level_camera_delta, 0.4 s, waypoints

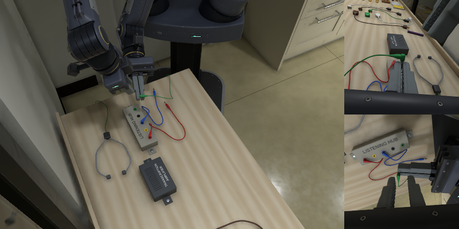R -124 680 572, 26 94 23, -24 -17 96, 20. L -100 753 594, 17 30 -94, -97 -13 -21, 2. Camera 1667, 0 82 57, 100 0 0

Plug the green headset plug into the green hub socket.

R507524514504508500500 L484493510491504483498
